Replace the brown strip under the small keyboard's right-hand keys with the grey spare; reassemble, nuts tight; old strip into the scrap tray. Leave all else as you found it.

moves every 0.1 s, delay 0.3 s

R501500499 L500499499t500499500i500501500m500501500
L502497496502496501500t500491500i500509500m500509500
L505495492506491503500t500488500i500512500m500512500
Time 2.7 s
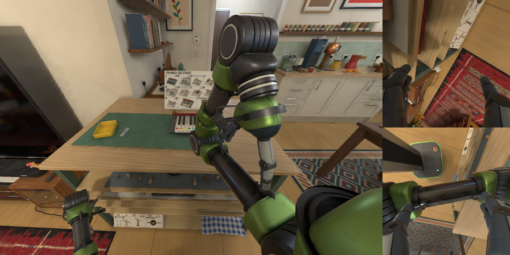C536 R530559302500600500467500594126t500425646i512574647m488574647e514584344 L362706323470588537526545414126t500575645i512426647m488426647e425658248 E481536

L508492487509485504500t500489500i500511500m500511500
L509490484511483504500t500489500i500511500m500511500
L510488482512481504500t500489500i500511500m500511500
L511488481512481503500t500489500i500511500m500511500
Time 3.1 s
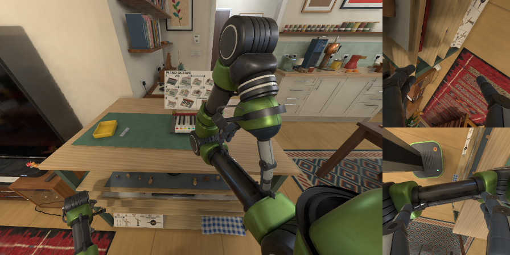C536 R530559302500600500467500594126t500425646i512574647m488574647e514584344 L363705321466586538530549418112t500566646i512436647m488436647e427659246 E481536

L511487481512482502500t500489500i500511500m500511500
L510487482511484502500t500489500i500511500m500511500
L508490486508488501500t500489500i500511500m500511500
Lt500489500i500511500m500511500
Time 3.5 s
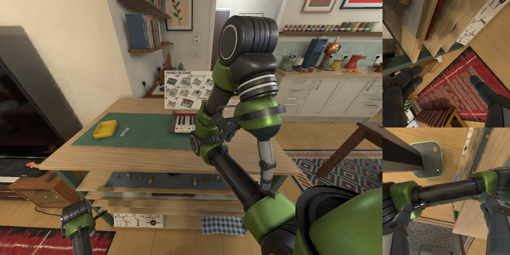C536 R530559302500600500467500594126t500425646i512574647m488574647e514584344 L366701316453578540545561434087t500553646i512448647m488448647e433662237 E481536

Lt500489500i500512500m500512500
Lt500488500i500512500m500512500
Lt500488500i500512500m500512500
Lt500487500i500513500m500513500
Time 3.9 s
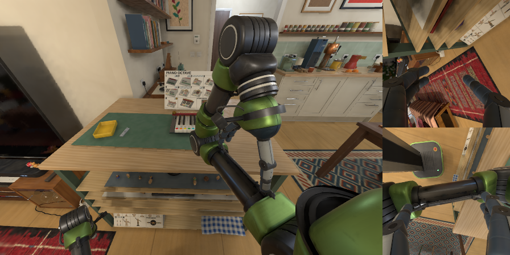C536 R530559302500600500467500594126t500425646i512574647m488574647e514584344 L368698311447574540552566446061t500540646i512461647m488461647e438664230 E481536

Lt500497499i500502499m500502499
Lt500487496i500510497m500510497
L500498499t500495500i500505500m500505500
Lt500489497i500509498m500509498
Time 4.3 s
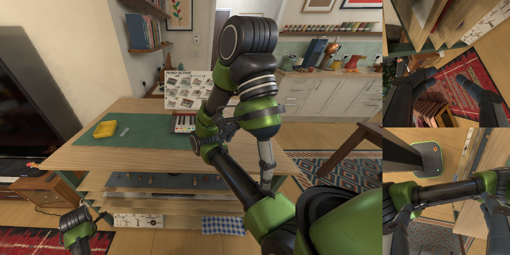C536 R530559302500600500467500594126t500425646i512574647m488574647e514584344 L368698311447574540552566446033t500525646i512475647m488475647e438664230 E481536

Lt500479490i500518494m500518494
Lt500496499i500503499m500503499
Lt500490497i500508498m500508498
Lt500514506i500491504m500491504
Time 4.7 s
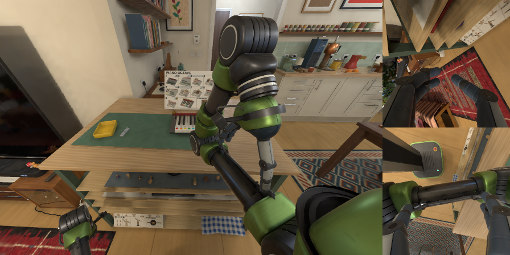C536 R530559302500600500467500594126t500425646i512574647m488574647e514584344 L368698311447574540552566446016t500516644i512483645m488483645e438664230 E481536

R501499499 L501499500
R501497499 L501497500t500512504
R501493499e500494500 L501493500t500505502e500494500
R500488499e500490500 L500488499e500488500
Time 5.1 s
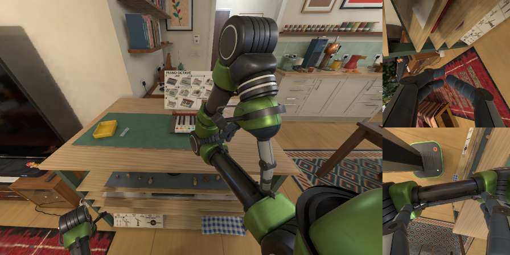C536 R530559302500600500467500594126t500425646i512574647m488574647e514584344 L368698311447574540552566446012t500515644i512485645m488485645e438664230 E481536

R500483499e500485499 L500483499e500482500
R501479499e500481500 L500479499e500478500
R501474499e500476500 L501474500e500475501
R501470499e500471500 L501469500e499473501
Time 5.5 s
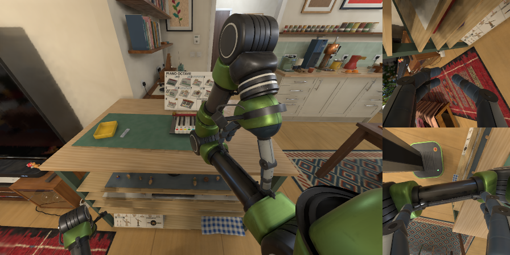C536 R530559302500600500467500594126t500425646i512574647m488574647e514584344 L368698311447574541552566446021t500520645i512482646m488482646e438665230 E481536

R501468499e500469501 L501466499e499473502
R501470499e500471500 L500469499e499474501
R501473499e500474500 L500472499e499474501
R500474499e500476500 L500474500e500474501
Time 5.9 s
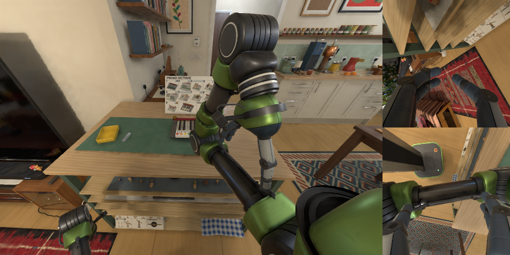C536 R530558302500600500467500594126t500425646i512574647m488574647e514584344 L368697311447574541552566446021t500520646i512482646m488482646e438665230 E481536

R500474499e500475500 L500474500e500474501
R500473499e500474500 L500473500e500474501
R501474498e500476500 L500474499e500474500
R501474498e500475500 L501473499e500474500
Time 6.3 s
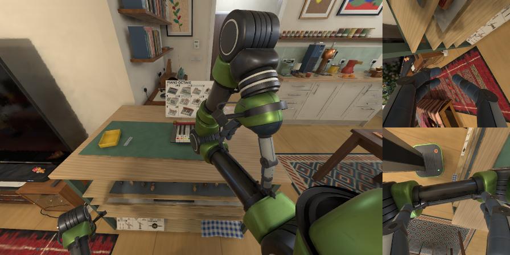C536 R530557302500600500467500594126t500425646i512574647m488574647e514583344 L368696311447574540552566446021t500520646i512482646m488482646e438665231 E481536

R501475499e500476500 L501474499e500474500
R501473499e500475500 L501473499e500474501
R501474499e500476500 L500474500e500474501
R501473499e500474500 L500473500e499474501
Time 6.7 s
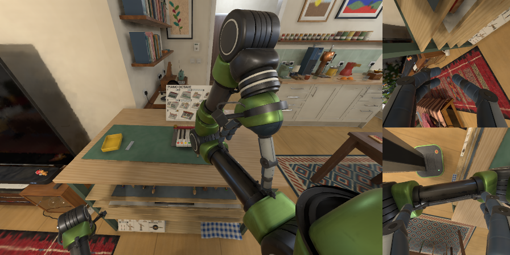C536 R530557302500600500467500594126t500425646i512574647m488574647e514583344 L368696311447574540552566446021t500520646i512482646m488482646e438665231 E481536

R501474499e500476500 L500474500e500474501
R501473499e500475500 L501473499e500474501
R501474499e500476500 L501474499e500474500
R501474499e500475500 L501473499e500474500
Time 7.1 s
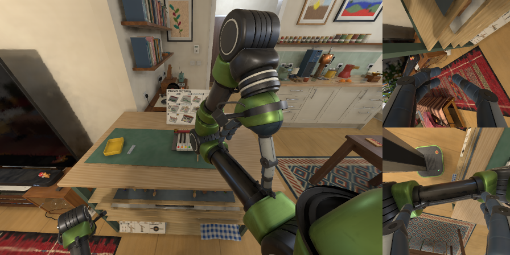C536 R530557302500600500467500594126t500425646i512574647m488574647e514582344 L368696311447574540552566446021t500520646i512482646m488482646e438664231 E481536

R501474499e500475500 L500473499e499474501
R501475499e500477500 L500474499e500474501
R501474499e500475500 L500473499e499474501
R500474498e500476500 L500474500e500474501
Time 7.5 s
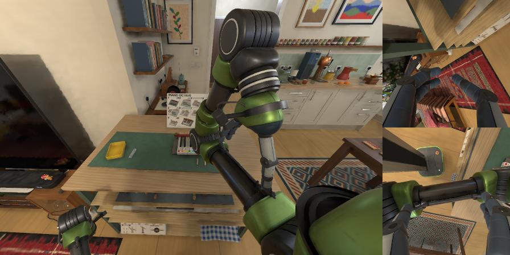C536 R530557302500600500467500594126t500425646i512574647m488574647e514583344 L368696311447574540552566446021t500520646i512482646m488482646e438665230 E481536

R500474498e500475500 L501473500e500474501
R501474498e500476500 L501474499e500474501
R501474499e501476500 L501473499e500474501
R501474499e501475500 L500473499e500474501
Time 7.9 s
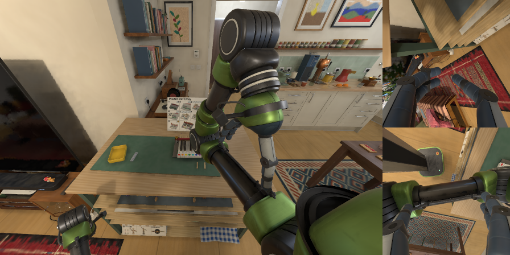C536 R530557302500600500467500594126t500425646i512574647m488574647e514582344 L368696311447574540552566446021t500520646i512482646m488482646e438664230 E481536

R501474499e500476500 L500473499e499474501
R501476499e500478500 L500476499e500474500
R501479499e500481499 L501480499e500474500
R501484499e501486499 L501484499e500479500
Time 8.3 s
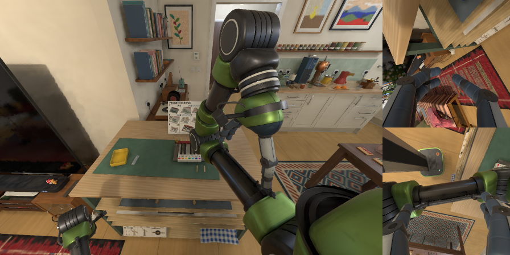C536 R530557302500600500467500594126t500425646i512574647m488574647e514582344 L368696311447574540552566446021t500520646i512482646m488482646e438664230 E481536

R501490499 L501489499e500486500
hold
hold
hold
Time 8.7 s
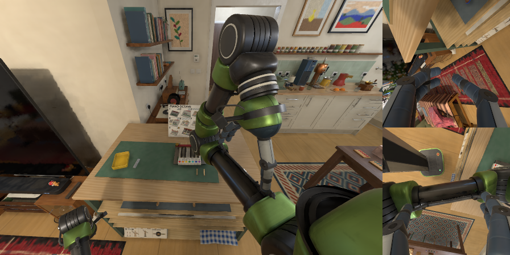C536 R530559302500600500467500594126t500425646i512574647m488574647e514584344 L368698311447574540552566446021t500520646i512482646m488482646e438665230 E481536

L497491504503496501500
L493483509507491501500
R501499498 L489473514511486501500
L486466517514482500500
L485459520517477498500
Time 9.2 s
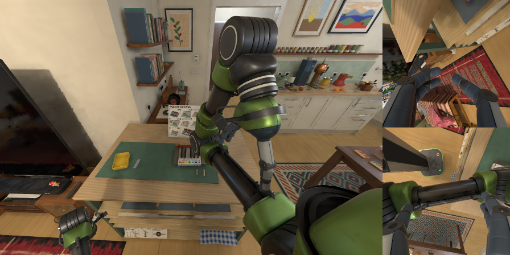C536 R530559302500600500467500594126t500425646i512574647m488574647e514584344 L367697312446573540553567448021t500520646i512482646m488482646e438664231 E481536

L485454522520474497500
L486454522521472494500
L488457522521472492500
L491461521520472489500
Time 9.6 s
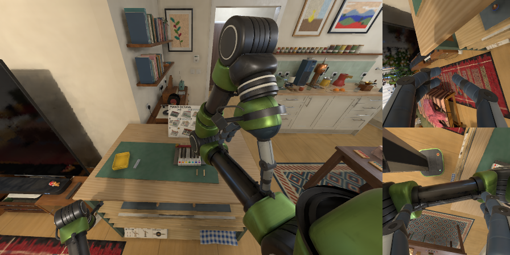C536 R530559302500600500467500594126t500425646i512574647m488574647e514584344 L363687317438568539561573469021t500520646i512482646m488482646e435663234 E481536

L494467520518472487500
L497474521516472484500
L499480521514473482500
L502487522512474479500
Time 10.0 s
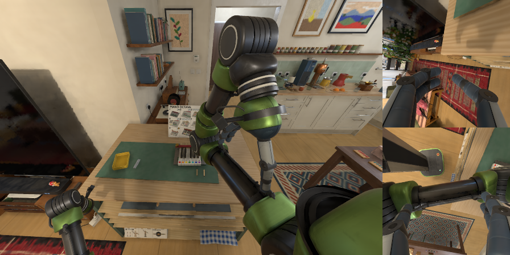C536 R530559301500600500467500594126t500425646i512574647m488574647e514584344 L358672325431565533571570510021t500520646i512482646m488482646e430661242 E481536

L504492522510474477500
L507497523508475475500
L510500523505475474500
L512502523503476473500
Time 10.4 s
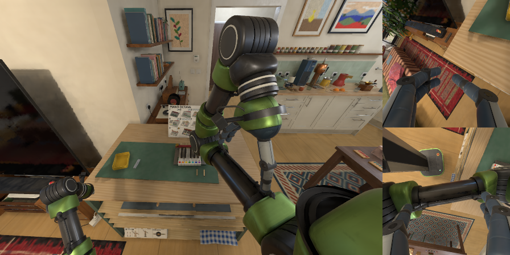C536 R530559301500600500467500594126t500425646i512574647m488574647e514584344 L357665333436574522574550546021t500520646i512482646m488482646e424657251 E481536

L515503522501477473500
L517503522499478472500
L518502521498478472500
L518500519497480474500
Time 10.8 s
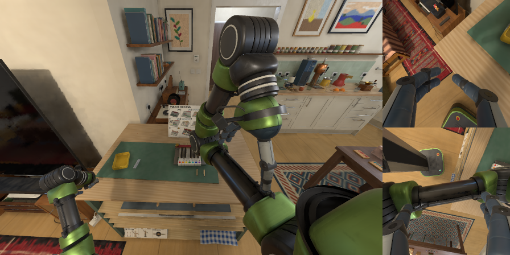C536 R530559301500600500467500594126t500425646i512574647m488574647e514584344 L361665341456589511567524571021t500520646i512482646m488482646e417652260 E481536

L516499516497483478500
L512498510498489486500
L506499504499495493500
hold
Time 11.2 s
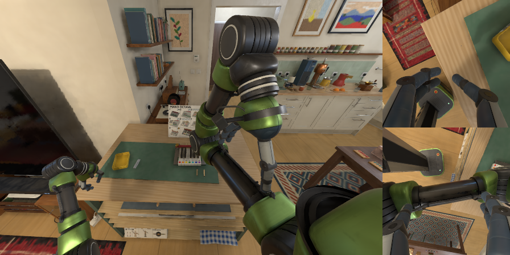C536 R530559301500600500467500594126t500425646i512574647m488574647e514584344 L367666348486599501550506586021t500520646i512482646m488482646e412645268 E481536

hold
hold
L501499499
hold
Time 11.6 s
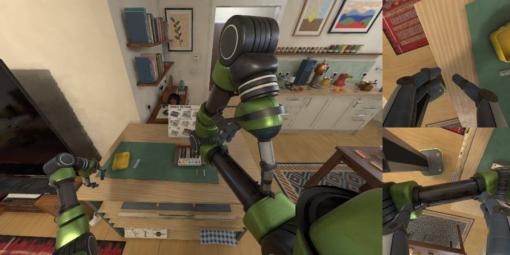C536 R530559301500600500467500594126t500425646i512574647m488574647e514584344 L370666351499600499542501591021t500520646i512482646m488482646e410643270 E481536

L502499498
hold
hold
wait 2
B501496498
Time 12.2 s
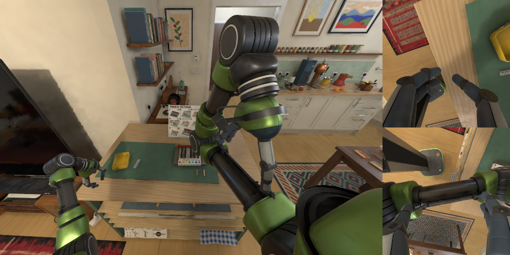C536 R530559301500600500467500594126t500425646i512574647m488574647e514584344 L370666351499600499542501591021t500520646i512482646m488482646e410643270 E481536

B503488495
B505478491
B507469487
B509461482
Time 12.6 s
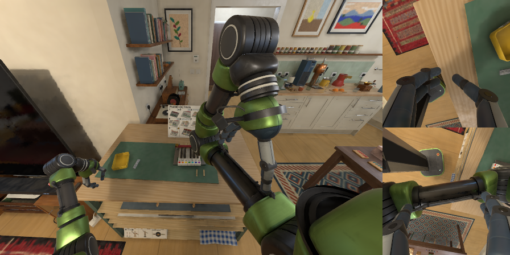C536 R530559301500600500467500594126t500425646i512574647m488574647e514584344 L371666351499600499542501591021t500520646i512482646m488482646e410643270 E481536

B511454479
B512448477
B513442475
B513437472
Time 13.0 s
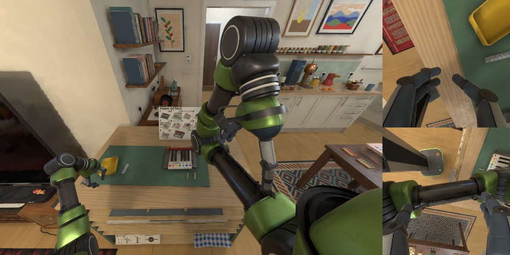C536 R531559302500600500467500594126t500425646i512574647m488574647e516584344 L371666351499600499542501591021t500520646i512482646m488482646e411643270 E481536

B514433470
B515431469
B516430469
B515429469
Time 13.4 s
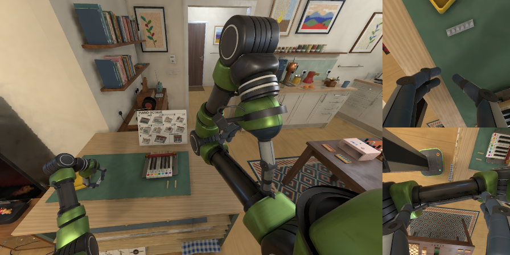C536 R531559301500600500467500594126t500425646i512574647m488574647e515584344 L371666351499600499542501591021t500520646i512482646m488482646e411643270 E481536

B515430470
B514433471
B514437472
B513442473
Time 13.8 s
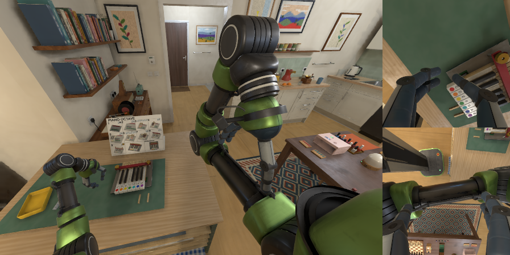C536 R530559301500600500467500594126t500425646i512574647m488574647e509584341 L370666350499600499542502591021t500520646i512482646m488482646e406643266 E481536

B512447476
R498499498 B510454479
B509461483
B507469486
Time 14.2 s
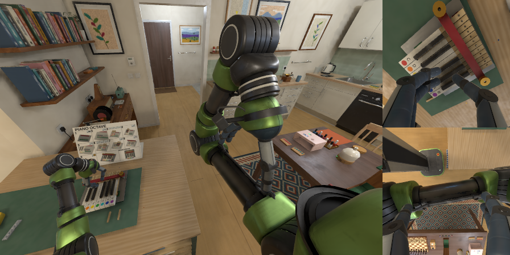C536 R530559301500600500467500594126t500425646i512574647m488574647e513584343 L370666350499600499542502591021t500520646i512482646m488482646e409643269 E481536

B505478490
B503487494
hold
hold
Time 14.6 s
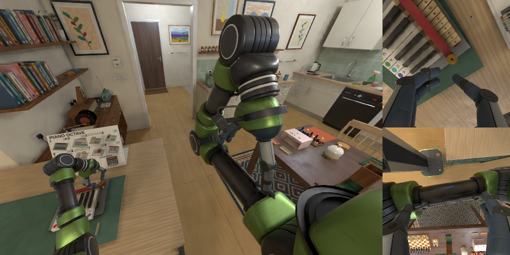C536 R530559301500600500467500594126t500425646i512574647m488574647e512584343 L370666350499600499542502591021t500520646i512482646m488482646e409643269 E481536

hold
hold
hold
hold
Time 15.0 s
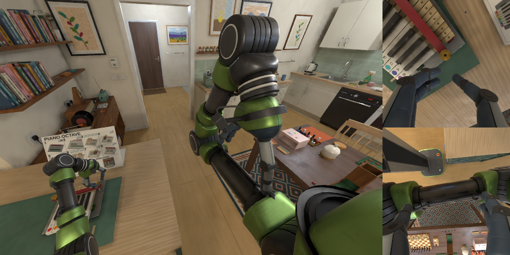C536 R530559301500600500467500594126t500425646i512574647m488574647e514584344 L370666350499600499542502591021t500520646i512482646m488482646e410643270 E481536

hold
hold
hold
hold
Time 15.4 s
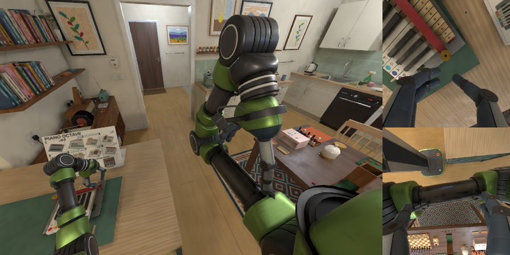C536 R530559301500600500467500594126t500425646i512574647m488574647e514584344 L370666351499600499542502591021t500520646i512482646m488482646e410643270 E481536

E511503
E537509
E571518
E603526
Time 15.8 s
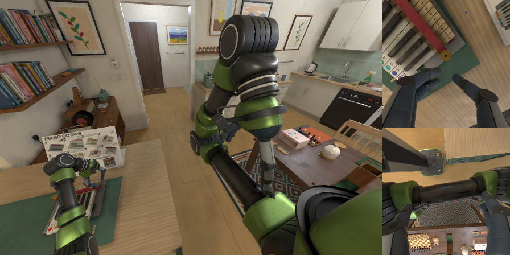C536 R530559301500600500467500594126t500425646i512574647m488574647e514584344 L371666351499600499542501591021t500520646i512482646m488482646e410643270 E481536

E625531
E631533
E621530
E595524
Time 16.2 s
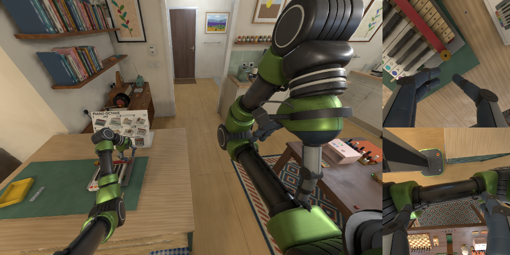C540 R550557290500600500497500600126t500425646i512574647m488574647e547582335 L412665384499600499567501574021t500520646i512482646m488482646e426641295 E498540

E559515
hold
hold
hold
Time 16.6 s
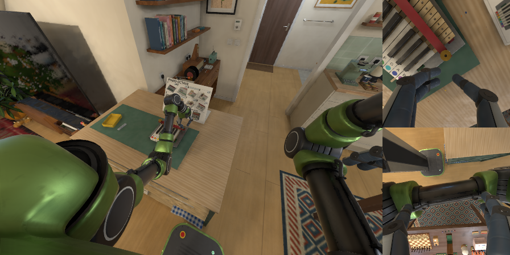C547 R574555259500600500546500589126t500425646i512574647m488574647e594580300 L500662409499600500595501531021t500520646i512482646m488482646e469639325 E528547

hold
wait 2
L497503502
L494508505
L494514505
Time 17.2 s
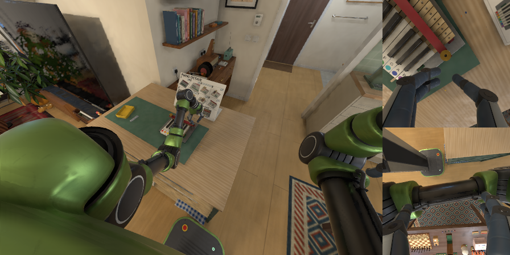C548 R575555256500600500550500587126t500425646i512574647m488574647e596579296 L507662409499600500596501528021t500520646i512482646m488482646e472639326 E530548

L496518503
L498519500
L499519499
L500516498
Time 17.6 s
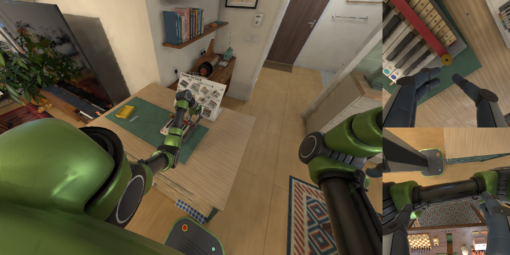C548 R575555256500600500550500587126t500425646i512574647m488574647e596579296 L505666411499600500596502527021t500520646i512482646m488482646e471639326 E530548

L499513499
L494508503
L488504508
L486501517
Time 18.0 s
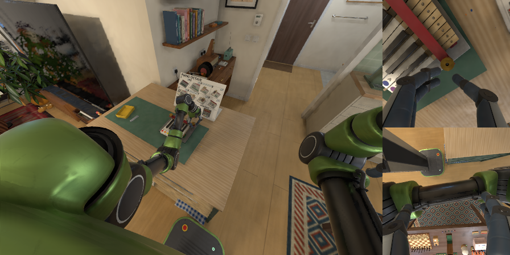C548 R575555256500600500550500587126t500425646i512574647m488574647e596579296 L505672411499600500596501528021t500520646i512482646m488482646e471640325 E530548

L488500524
L494499527
L500499524500499501500t500494498
L508499511t500493498
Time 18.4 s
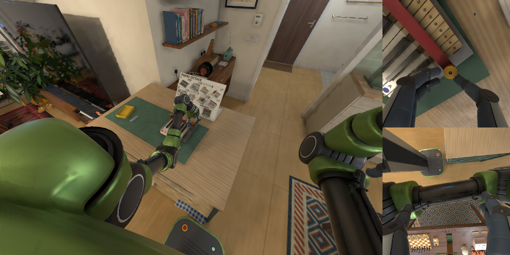C548 R575555256500600500550500587126t500425646i512574647m488574647e596579297 L502673416499600500596501527026t500525647i512482646m488482646e469637329 E530548

L514498497t500497499
L515499481t500500501
L514499472t500501501
L508499469m500506499
